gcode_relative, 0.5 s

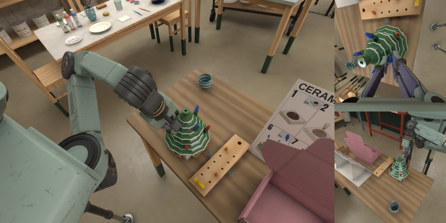R 474 -125 174, 32 -10 -94, -89 30 -33, 11. Base. Camera 217 -320 650, 49 40 -78, 51 -85 -11

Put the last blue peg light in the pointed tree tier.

G91 G1 X0.5 Y0.1 Z-1.8 A0.0 B0.0 C0.0 S15.8
